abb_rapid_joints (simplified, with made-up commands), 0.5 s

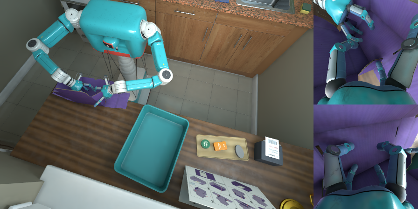R joints 73 49 -65 97 97 -64 14, 486 -93 29, -2 49 -87, 72 61 33, 70, tips 0 -42 123, 41 0 123, 0 41 123, -39 0 123. L joints 62 42 -49 98 95 -54 53, 495 18 86, 7 -80 -59, -100 -2 -8, 126, tips 0 98 106, 32 0 123, 0 -98 106, -49 0 125. Torso joints 304. Base. Camera 889 499 991, -41 -9 -91, -23 97 1
T_ROB_R: MoveAbsJ [73.3,49.4,-65.2,97.1,97.1,-64.5,13.7], v10, fine, tool0;
T_ROB_R: g_MoveTo 70.3;
T_ROB_R: Set_thumb [0.0,-42.4,122.8];
T_ROB_R: Set_index [41.1,0.0,122.9];
T_ROB_R: Set_middle [0.0,41.3,123.1];
T_ROB_R: Set_ring [-39.4,0.0,122.9];
T_ROB_L: MoveAbsJ [62.1,41.9,-48.6,98.4,95.2,-54.1,53.4], v10, fine, tool0;
T_ROB_L: g_MoveTo 126.1;
T_ROB_L: Set_thumb [0.0,98.3,105.9];
T_ROB_L: Set_index [31.6,0.0,123.2];
T_ROB_L: Set_middle [0.0,-98.3,106.5];
T_ROB_L: Set_ring [-48.7,0.0,124.6];
Set_torso [303.9];
Set_base [0.0,0.0,0.0];

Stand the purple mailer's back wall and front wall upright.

T_ROB_R: MoveAbsJ [71.8,49.1,-65.8,96.3,96.8,-63.8,12.6], v30, fine, tool0;
T_ROB_R: g_MoveTo 84.8;
T_ROB_R: Set_thumb [0.0,-56.5,123.8];
T_ROB_R: Set_index [41.5,0.0,122.9];
T_ROB_R: Set_middle [0.0,41.9,123.1];
T_ROB_R: Set_ring [-72.3,0.0,119.8];
T_ROB_L: MoveAbsJ [59.6,45.0,-48.9,108.6,90.5,-51.2,61.3], v100, fine, tool0;
T_ROB_L: Set_index [31.3,0.0,123.2];
T_ROB_L: Set_middle [0.0,-92.7,111.1];
T_ROB_L: Set_ring [-45.7,0.0,124.7];
Set_base [0.1,0.0,0.0];
